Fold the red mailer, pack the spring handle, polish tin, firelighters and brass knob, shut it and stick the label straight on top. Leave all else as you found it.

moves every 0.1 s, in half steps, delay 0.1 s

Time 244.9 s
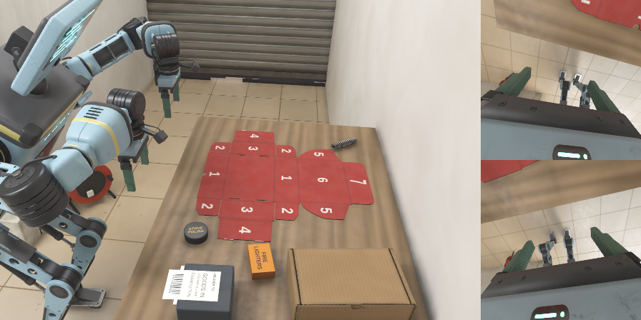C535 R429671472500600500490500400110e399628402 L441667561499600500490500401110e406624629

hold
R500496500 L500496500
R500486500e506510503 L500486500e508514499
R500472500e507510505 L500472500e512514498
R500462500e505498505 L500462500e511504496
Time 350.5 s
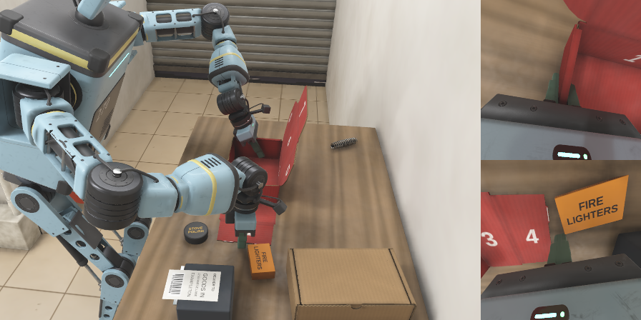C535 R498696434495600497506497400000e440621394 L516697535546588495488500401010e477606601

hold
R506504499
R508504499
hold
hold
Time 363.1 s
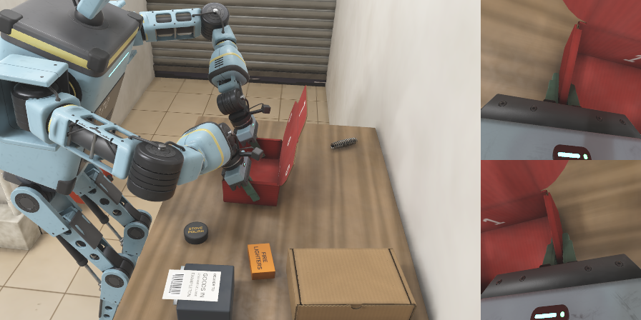C535 R509693478550587494487500401008e457621413 L516697535546588495488500401010e477606601

R506518501
R506530499
R506540501500502502507
R504540501 L504536501
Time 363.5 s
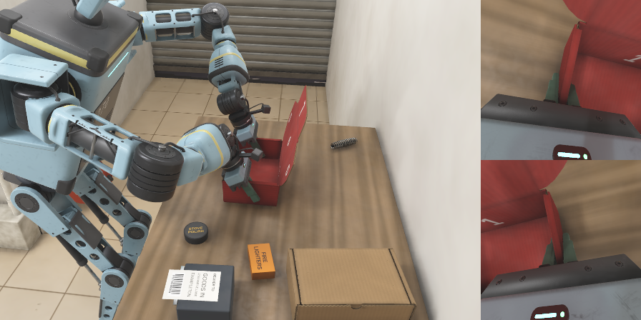C535 R510694478550586494487500401010e456622413 L516697535546588495488500401010e477606601

R506542501500500500500
R506540499
R506538499
R506540499
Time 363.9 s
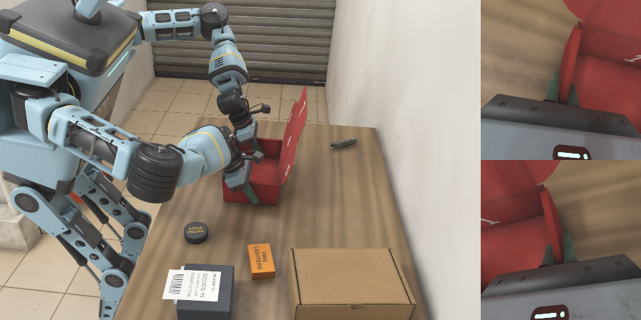C535 R509696478548587494486500401010e457623413 L516697535546588495488500401010e477606601

hold
hold
hold
R508538499
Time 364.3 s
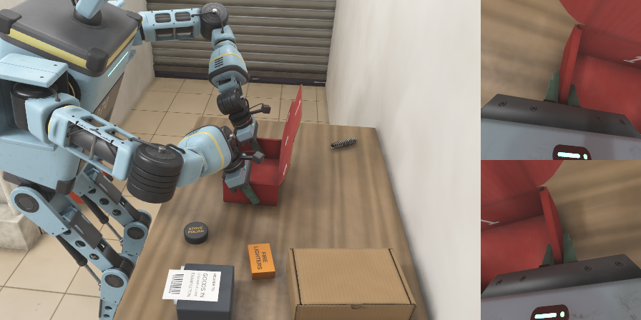C535 R509696478548588494486500401010e457623413 L516697535546588495488500401010e477606601

hold
R508538499499500496530 L504536501499500492531
hold
hold
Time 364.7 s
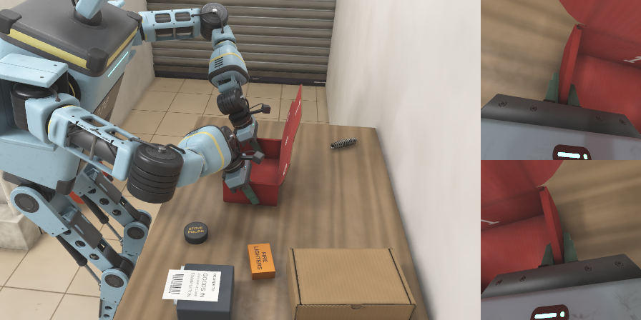C535 R509696478547588494486500401019e457623413 L516697535546588495488500401016e477606601

R508536497497500493500
hold
R508538497
R508518497 L504518503
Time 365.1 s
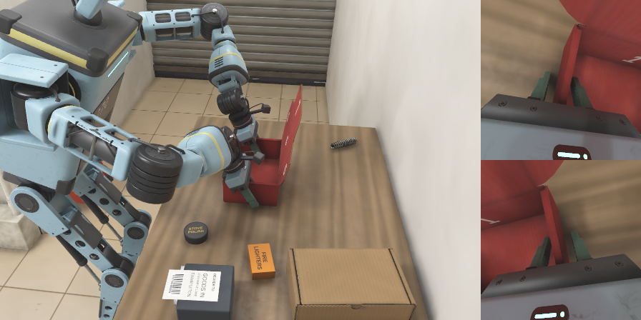C535 R509696478547588495487502401040e456623413 L516697535546588494488499401041e477606602

R505476497497502495500 L501482504
R497432493498502502500e500460488 L497444506503500496500e494460515
R479402493500500512500e497438481 L487414508501500504500e489434519
R463410489501504518540e491444478 L471414516502502514500
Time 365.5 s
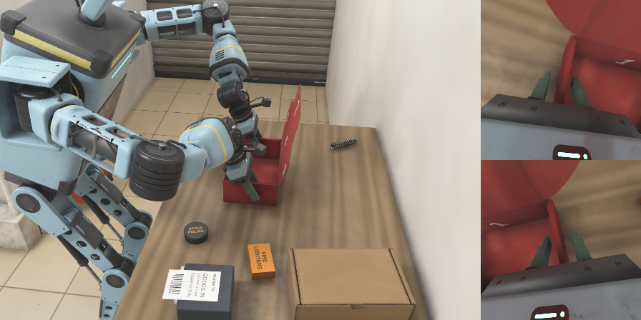C535 R509686477544590495487500401040e456620411 L516689536545589494488500401041e476602604

R467436477503514519540e487462478 L466424523503502521500
R476458468506524515540e485476478 L466436536503500521500
R483480463507532507531e483490477 L463454557503500519500
R487492464506534503500 L459464571502500516500
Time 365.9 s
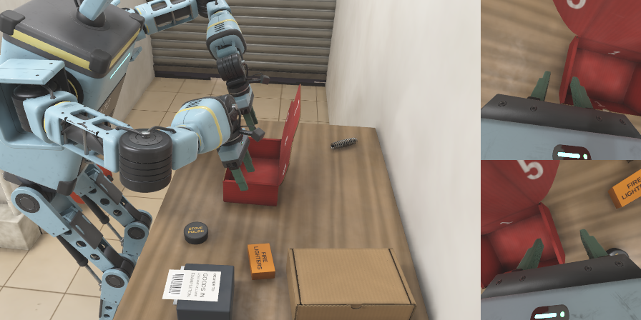C535 R502673472532594493474502403079e454610406 L508673543532594496487500401041e472589611

R489496464504534501500 L458468577502500514500
R492498460504536501500 L461470575502500514500
R494498459506536503500 L461468575502500514500
R494500459506534503500 L467476560502500512500
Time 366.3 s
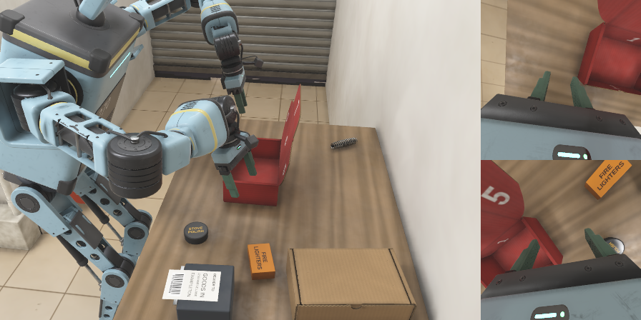C535 R500671463529595488449505414089e450610402 L499665559522597497487500401041e462585627

R496504459506534503500 L483490530
R500508456505534505500
R506512448505534505500e482500483
R510516447507534505500e482500483
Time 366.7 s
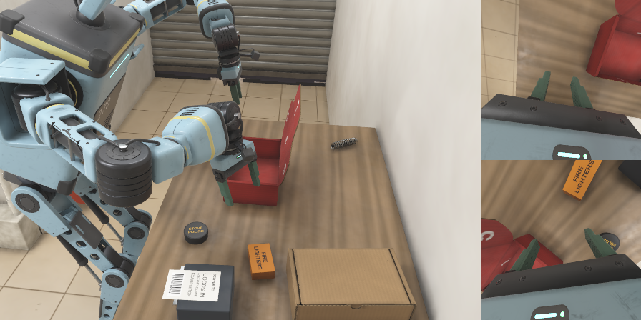C535 R500672453523596485428507431089e446611397 L496662565518598498487500401041e456585634

R516522444507534507500
R521528440507532509500
R523528439509532509500
R523530439509534509500
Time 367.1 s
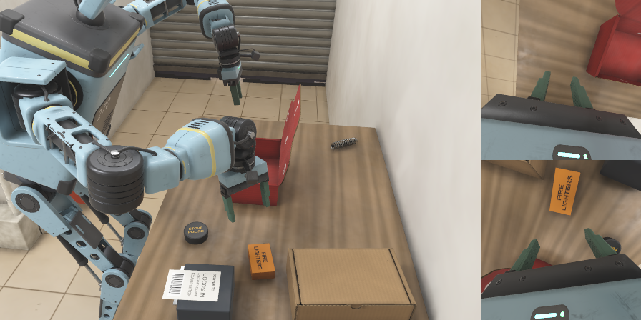C535 R504676441514598486413505452089e443612394 L496662565518598498487500401041e456585634

R525530439509534509500
R525530441509532509500
R523530441509532509500
R519524452507526507500
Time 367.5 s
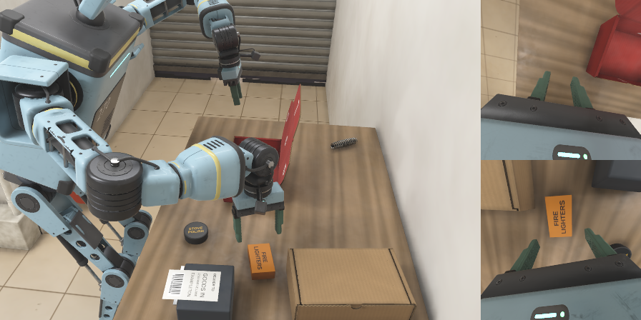C535 R509683427503600491403501476089e442616394 L496662565518598498487500401041e456585634

R509512477
R501502496500502500500
hold
R500500500
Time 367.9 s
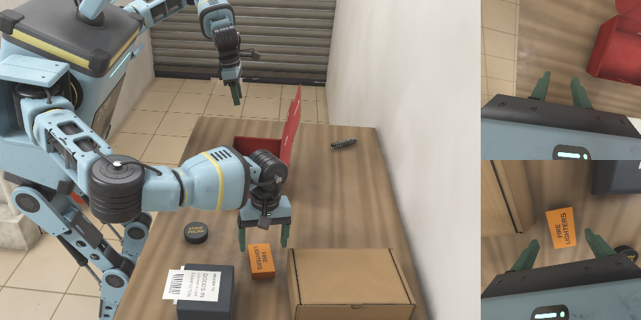C535 R511685423500600493401499485089e442617394 L496662565518598498487500401041e456585634

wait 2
R498502500 L498500500
Re500492498
R498500500 Le498492500
hold
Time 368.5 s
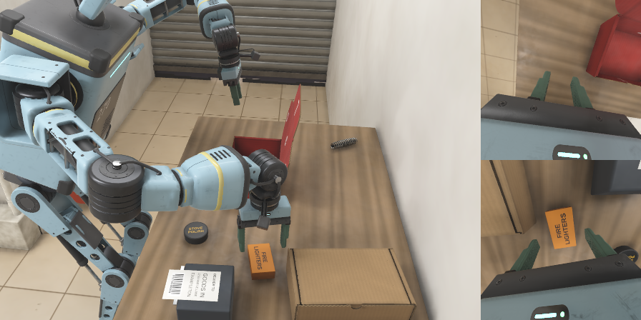C535 R511685423500600493401499484089e442617394 L496662565518598498487500401041e456585634

hold
R495536505500508498500
R493564509498516498500
R493566505
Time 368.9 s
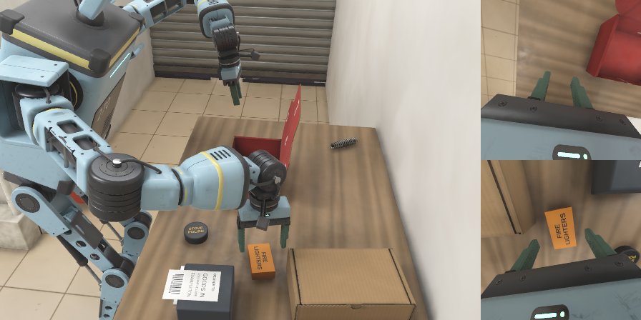C535 R510688423501600493401500487089e442617394 L496662565518598498487500401041e456584634

R500548502 L500500500
R500526498
hold
R500500500
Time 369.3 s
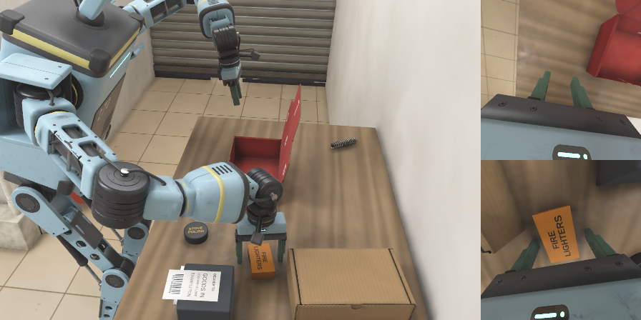C535 R510698424500600492400500492089e443622396 L496662565518598498487500401041e456584634

R500500502500500500497
hold
R500500500500500500497
hold
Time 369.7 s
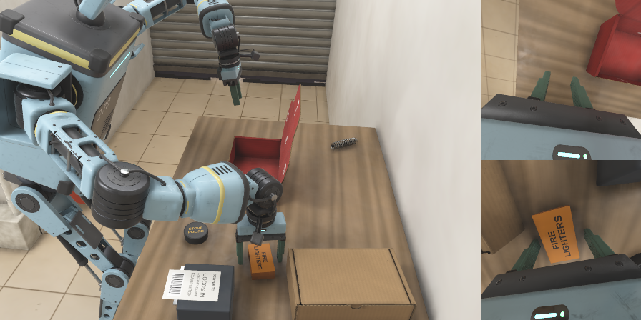C535 R510698424500600492400500492086e443622396 L496662565518598498487500401041e456584634

R500500500500500500497
hold
R500500500500500500497
hold
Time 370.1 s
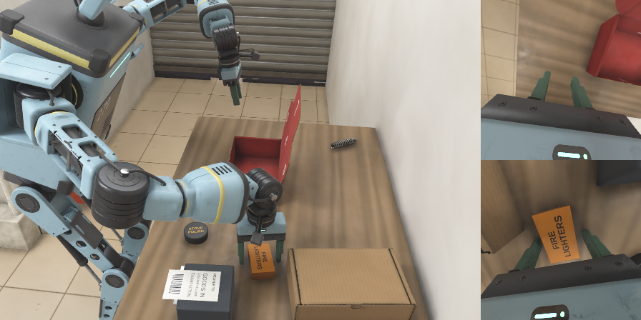C535 R510698424500600492400500492080e442622396 L496662565518598498487500401041e456584634

R500500500500500500497
hold
R500500500500500500497
hold
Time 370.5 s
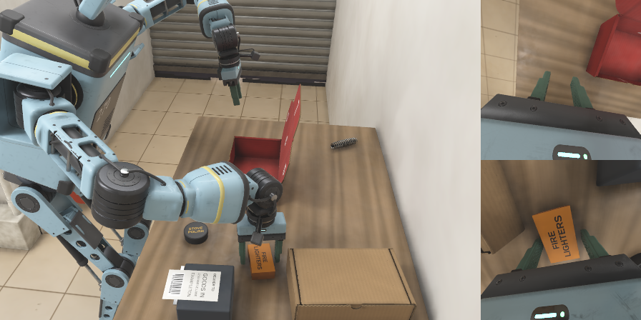C535 R510698424500600492400500492074e442622396 L496662565518598498487500401041e456584634

R500500500500500500497
hold
R500500500500500500497
hold
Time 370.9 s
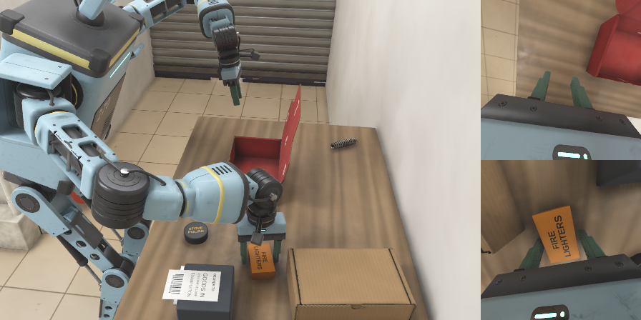C535 R510698424500600492400500492068e442622396 L496662565518598498487500401041e456584634

R500502500500500500497
hold
R500500500500500500497
hold
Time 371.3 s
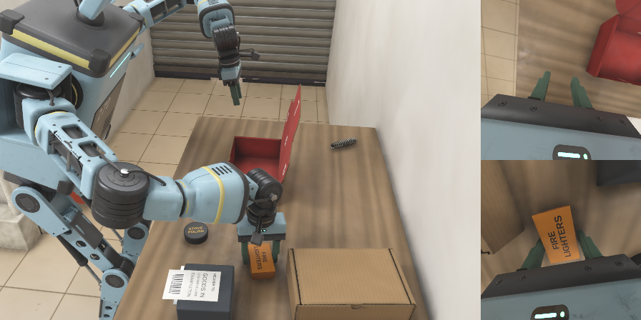C535 R510699424501600492400500492062e443623396 L496662565518598498487500401041e456584634

R500500500500500500497
hold
R500500500500500500497
hold
R500494500500500500497
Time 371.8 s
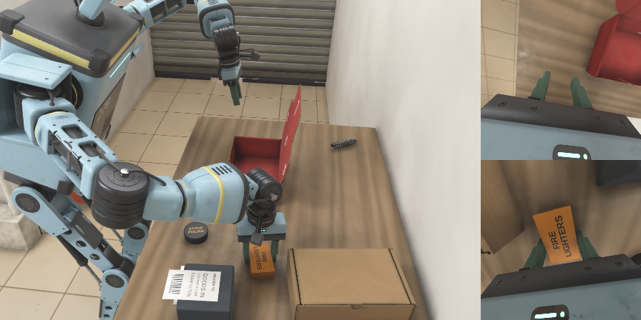C535 R510699424501600492400500492055e442623396 L496662565518598498487500401041e456584634

R500462502
R497430506500498500497
R491424523500486500500
R484438540500474500500e499470494
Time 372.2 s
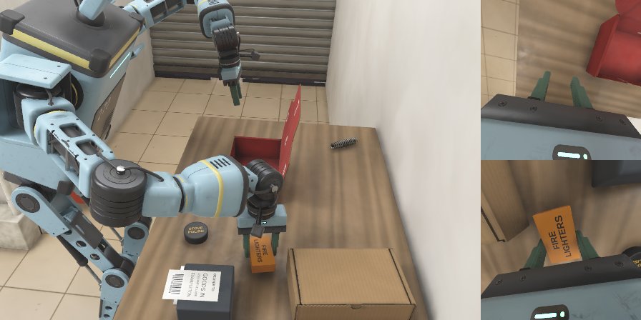C535 R510691424501600492400500491054e442619394 L496662565518598498487500401041e456584634

R480456552500468500500e502476498
R480472554500466500500e504486503
R480478556500464502497e505490505
R480478556500464502500e509490507
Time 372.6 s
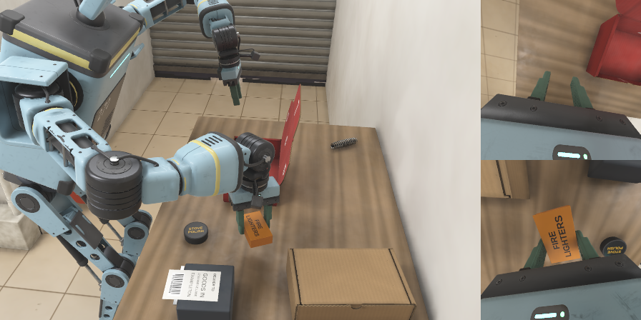C535 R505680435503600493405500468054e442615394 L496662565518598498487500401041e456584634

R478478555500464500500e509490507
R480476556502464500500
R482478556502464502500
R487482559500466500500
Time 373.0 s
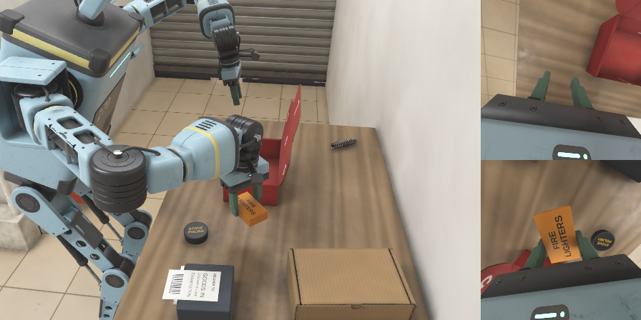C535 R501675447504600494418500443054e444612396 L496662565518598498487500401041e456584634

R495486560500466500500
R501492563500464500500
R509498566500464500500
R516504569500466500500e539498548
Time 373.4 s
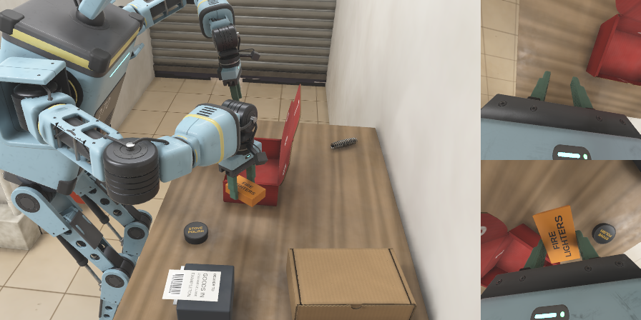C535 R499672460506600495436500423054e449612401 L496662565518598498487500401041e456584634

R522506572500466500500e541496554
R522506572500464500500
R522506570500464500500
R522508570500466500500
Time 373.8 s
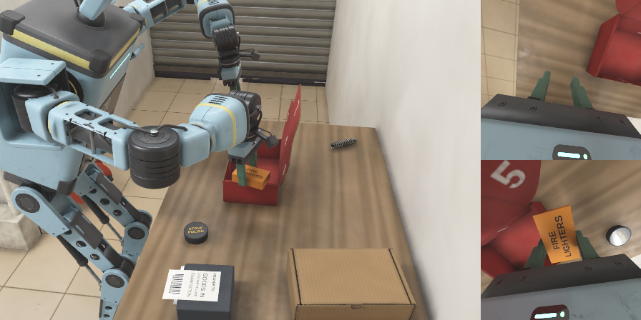C535 R503673476507600497459500409054e458612413 L496662565518598498487500401041e456584634

R522506572500466500500
R520506568500466500500
R512504540500480500500
R504500513
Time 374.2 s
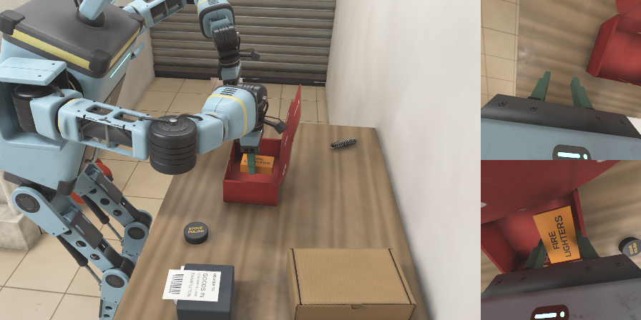C535 R508675491507600498485499401054e464614426 L496662565518598498487500401041e456584634

hold
hold
hold
hold
